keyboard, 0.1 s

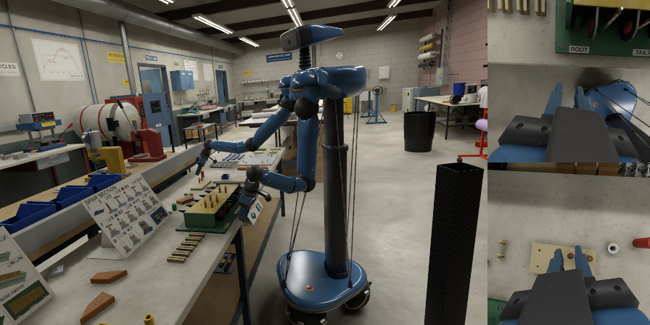R -383 562 1992, -47 88 -1, -2 0 100, 25. L -54 575 1234, -31 94 14, 40 0 91, 26. Base. Camera 1434, -2 25 97, 100 9 0

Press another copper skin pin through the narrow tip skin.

-
